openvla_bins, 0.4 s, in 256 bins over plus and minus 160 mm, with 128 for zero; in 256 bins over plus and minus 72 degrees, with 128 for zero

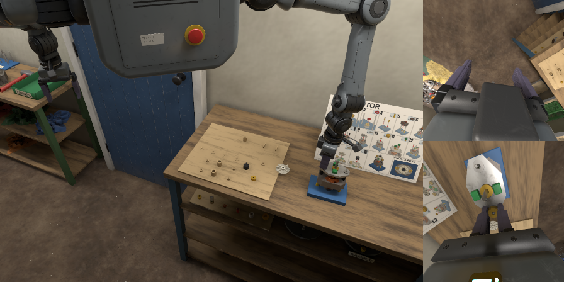R 440 87 1178, 1 75 66, -47 58 -66, 20. L -555 -170 1139, 1 76 66, 98 -15 16, 94. Base. Camera 995, -1 -75 -66

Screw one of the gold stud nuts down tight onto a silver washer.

128 128 128 129 197 188 34 128 128 128 128 128 128 255 128 128 128
